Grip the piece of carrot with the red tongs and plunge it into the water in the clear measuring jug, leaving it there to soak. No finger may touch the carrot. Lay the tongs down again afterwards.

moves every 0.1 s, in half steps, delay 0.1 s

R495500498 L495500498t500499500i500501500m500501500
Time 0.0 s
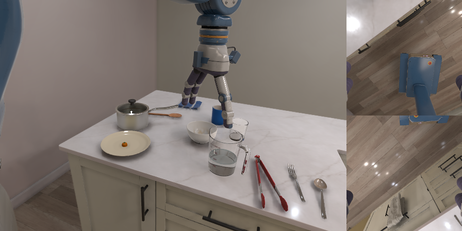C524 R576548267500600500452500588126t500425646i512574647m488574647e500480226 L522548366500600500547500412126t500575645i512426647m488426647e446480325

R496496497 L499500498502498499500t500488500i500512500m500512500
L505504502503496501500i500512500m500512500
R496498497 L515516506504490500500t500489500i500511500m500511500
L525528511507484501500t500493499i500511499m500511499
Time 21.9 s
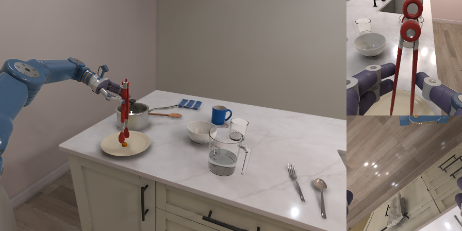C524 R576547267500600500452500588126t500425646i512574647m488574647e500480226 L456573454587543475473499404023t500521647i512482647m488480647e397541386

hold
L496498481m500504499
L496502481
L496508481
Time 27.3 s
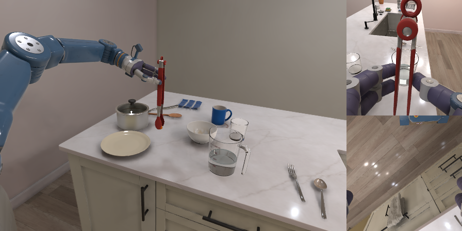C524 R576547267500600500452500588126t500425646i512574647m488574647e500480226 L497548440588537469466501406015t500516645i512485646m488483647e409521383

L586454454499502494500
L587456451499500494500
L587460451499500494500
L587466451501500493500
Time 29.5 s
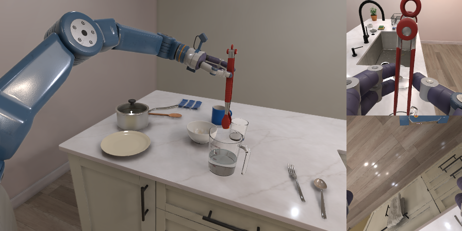C524 R576547267500600500452500588126t500425646i512574647m488574647e500480226 L548537419589529465462504407015t500516645i512485646m488483647e441511374

hold
L494504497
L495514496499498503500
L497528495
L500542496500498504500
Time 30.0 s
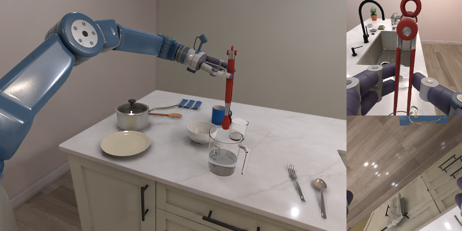C524 R576547267500600500452500588126t500425646i512574647m488574647e500480226 L548539419589530465462504407015t500516645i512485646m488483647e441512374

L501558497
L503568496500500504500
L501576497500500504500
L500576496501500506500t500480491i500518493m500518493
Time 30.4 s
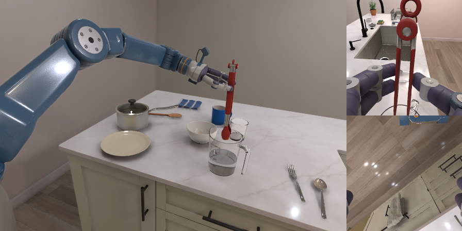C524 R576547267500600500452500588126t500425646i512574647m488574647e500480226 L550552419588532464461503408015t500516645i512485646m488483647e445517376

L498570497
L497566495500498504500
L495556496500496504500
L495550496
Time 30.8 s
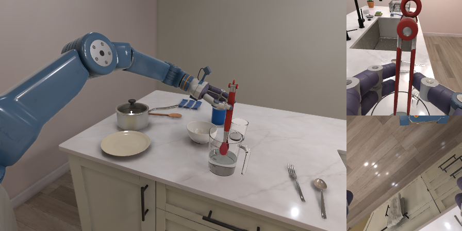C524 R576547267500600500452500588126t500425646i512574647m488574647e500480226 L552569418586535464461501408015t500516645i512485646m488483646e448522377

L494540497502498503500
L491530496
L491518496
L491510496
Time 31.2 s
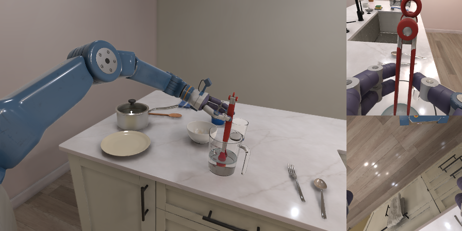C524 R576547267500600500452500588126t500425646i512574647m488574647e500480226 L552576418586537465462501408015t500516645i512485646m488483646e450525377

hold
hold
hold
Lt500485494i500513495m500513495
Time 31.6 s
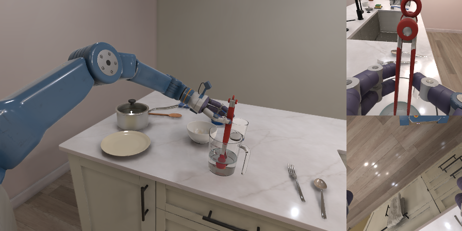C524 R576547267500600500452500588126t500425646i512574647m488574647e500480226 L553577418586537465462501408015t500516645i512485646m488483646e450525377

Lt500490496i500509496m500510496
Lt500493498i500507498m500507498
Lt500495498i500505498m500506498
Lt500496499i500504499m500504499
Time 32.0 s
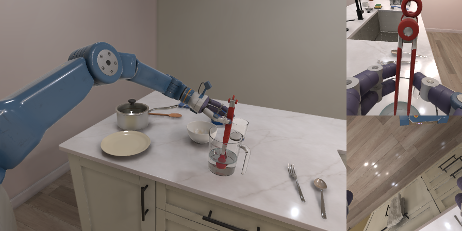C524 R576547267500600500452500588126t500425646i512574647m488574647e500480226 L553577418586537465462501408016t500518645i512485646m488483647e450525377

Lt500496499i500503499m500503499
L490492499t500497499i500502499m500502499
L490486499
L491474496t500496499i500502499m500503499
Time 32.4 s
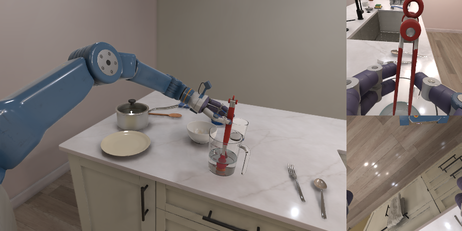C524 R576547267500600500452500588126t500425646i512574647m488574647e500480226 L552576418586537465462501408020t500520646i512483647m488482647e450525377

L491466496t500496499m500503499
L491460496
L489462497502500499500
L489470497i500503500
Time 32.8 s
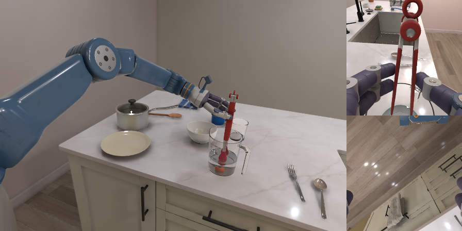C524 R576547267500600500452500588126t500425646i512574647m488574647e500480226 L552570418586537465462501408022t500521646i512482647m488480647e449522376

L491480496
L491488496
Lt500496499m500504499
hold
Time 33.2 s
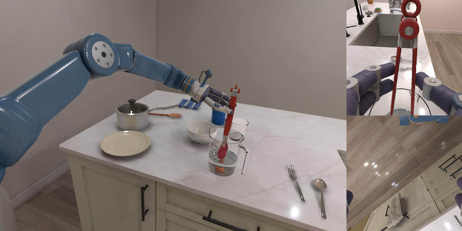C524 R576547267500600500452500588126t500425646i512574647m488574647e500480226 L552567418586537464461502408023t500521647i512482648m488480647e448521376

hold
L490490499t500490496i500508497m500508497
L489482497t500481493i500514495m500514496
L491468496502498499500t500474488i500520492m500520492
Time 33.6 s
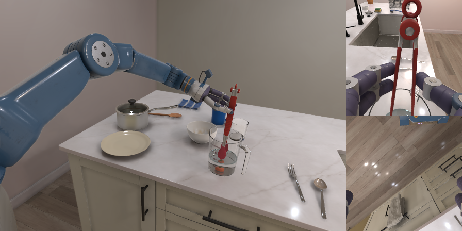C524 R576547267500600500452500588126t500425646i512574647m488574647e500480226 L552566418586537464461502408020t500520646i512483647m488481647e448520376

L490454494501498497500t500475488i500519492m500519492
L487438493501498497500t500481490i500518492m500516493
L484424493
L478416494503498498500
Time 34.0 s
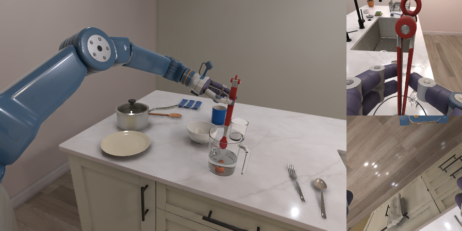C524 R576547267500600500452500588126t500425646i512574647m488574647e500480226 L552556418586536465461503408007t500512643i512488645m488487645e446516375

L469414494505500502500
L452426497506500506500
L436452499507500512500
L419484507508502518500
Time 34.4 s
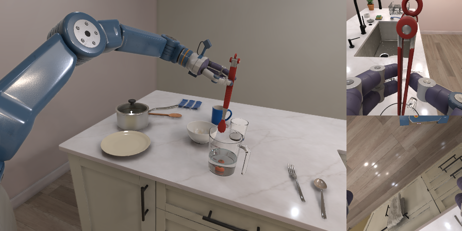C524 R576547267500600500452500588126t500425646i512574647m488574647e500480226 L544540417585541466460506408007t500512644i512488645m488487645e439508373

L411518509509502525500
L410548511508502527500
L415568511507502528500
L420584508508504530500
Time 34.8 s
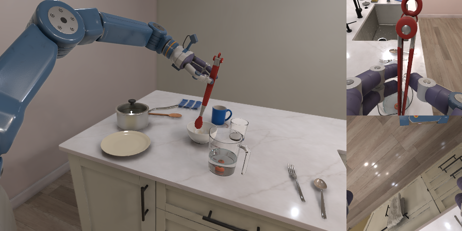C524 R576547267500600500452500588126t500425646i512574647m488574647e500480226 L530546419577555467458504410007t500512644i512488645m488487645e428507374

L428588506509504529500
L435590502510504531500
L439590498511504533500
L448590493514504533500
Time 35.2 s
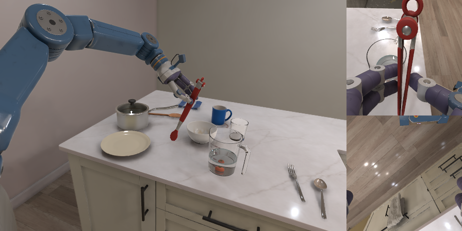C524 R576547267500600500452500588126t500425646i512574647m488574647e500480226 L515568421560573469454500411007t500512644i512488645m488487645e423510377

L459584489516504532500
L474574482517506534500
L487566477518506536500
L503558473520506535500
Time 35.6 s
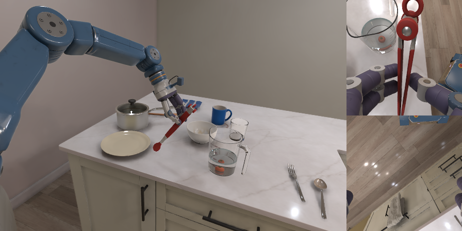C524 R576547267500600500452500588126t500425646i512574647m488574647e500480226 L511583419543586474450499413007t500512644i512488645m488487645e427509376

L515558466521506534500
L523560464520506528500
L525564463517504522500
L522568465513504518500
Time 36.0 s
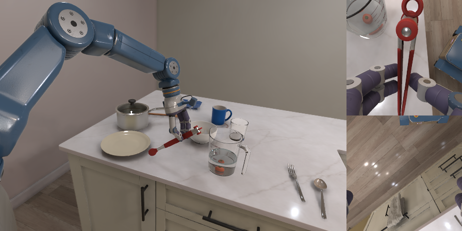C524 R576547267500600500452500588126t500425646i512574647m488574647e500480226 L516598412521597486446500416007t500512644i512488645m488487645e442507370

L516570471509504511500
L511568478506504506500
L506562483
L502556487499500498500t500481491i500519491m500514495
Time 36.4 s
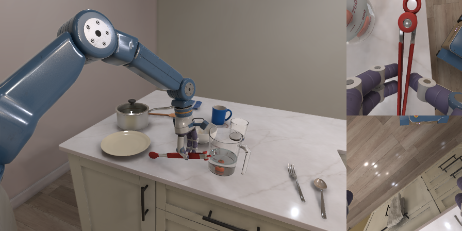C524 R576547267500600500452500588126t500425646i512574647m488574647e500480226 L520612408514599490443500418007t500512644i512488646m488488644e453512368

L498550492
L495540496497500495500
L496530497t500486493i500514493m500510497
L495518498498498497500t500495498i500505498m500503499
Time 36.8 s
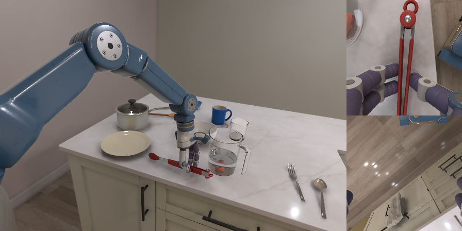C524 R576547267500600500452500588126t500425646i512574647m488574647e500480226 L521621406515598489443500418007t500513644i512488646m488488644e456516369

L495508498t500501500i500499500m500499500
Lt500503500i500497500m500497500
Lt500504499i500496499m500496500
Lt500514499i500483499m500483501
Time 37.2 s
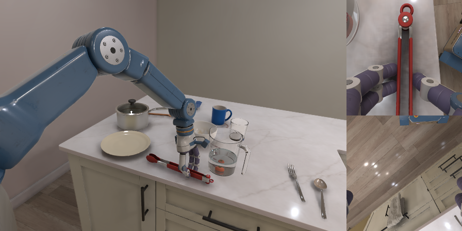C524 R576547267500600500452500588126t500425646i512574647m488574647e500480226 L522623406516598489443500418019t500520646i512483647m488483645e456517370

Lt500515499i500482499m500481501
L493498499t500514499i500482498m500481500
L493498499t500505500i500494499m500494500
Lt500499500i500501500m500501500
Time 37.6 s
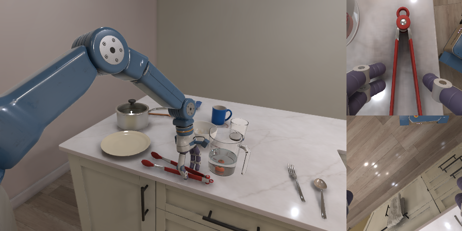C524 R576547267500600500452500588126t500425646i512574647m488574647e500480226 L522623406517598488443500418055t500536645i512464646m488463646e456517370

L493492499t500497501i500504501m500505501
L493486499
L493470499
L493454499m500501500
